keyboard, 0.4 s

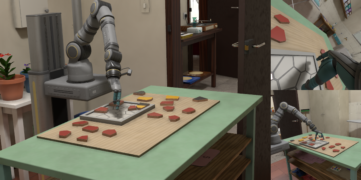R -101 482 1755, -10 99 -1, 14 1 -99, 56, tips 13 -7 104, 13 85 105, 5 37 62. Base. Camera 552, -1 23 97, 100 4 0

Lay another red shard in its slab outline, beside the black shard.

> a39 s61 i1 q16 l2 x1
